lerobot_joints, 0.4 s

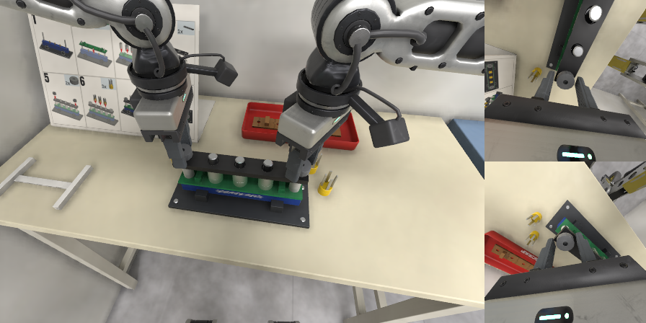R joints 96 35 -87 119 -82 93 -143, 350 -93 974, 0 0 -100, -73 68 0, 41. L joints 129 28 -126 114 -62 65 158, 381 109 973, 0 0 -100, -100 1 0, 41. Torso joints 380. Base. Head 1 49. Camera 118 1 1250, 65 1 -76, 1 -100 0
{"right_j1.pos": 96.2, "right_j2.pos": 35.3, "right_j3.pos": -86.7, "right_j4.pos": 119.4, "right_j5.pos": -82.3, "right_j6.pos": 93.4, "right_j7.pos": -142.7, "right_grip.pos": 37, "left_j1.pos": 129.1, "left_j2.pos": 28.3, "left_j3.pos": -126.1, "left_j4.pos": 113.9, "left_j5.pos": -62.3, "left_j6.pos": 65.0, "left_j7.pos": 158.0, "left_grip.pos": 38, "t1.pos": 380.0, "forward.pos": 0.0, "left.pos": 0.0, "turn_left.pos": 0.0, "pan.pos": 0.8, "tilt.pos": 49.1}

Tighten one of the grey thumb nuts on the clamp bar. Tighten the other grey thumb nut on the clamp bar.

{"right_j1.pos": 96.2, "right_j2.pos": 35.2, "right_j3.pos": -86.7, "right_j4.pos": 119.4, "right_j5.pos": -82.3, "right_j6.pos": 93.4, "right_j7.pos": -142.7, "right_grip.pos": 1, "left_j1.pos": 129.1, "left_j2.pos": 28.3, "left_j3.pos": -126.1, "left_j4.pos": 113.9, "left_j5.pos": -62.3, "left_j6.pos": 65.0, "left_j7.pos": 158.0, "left_grip.pos": 1, "t1.pos": 380.0, "forward.pos": 0.0, "left.pos": 0.0, "turn_left.pos": 0.0, "pan.pos": 0.8, "tilt.pos": 49.1}
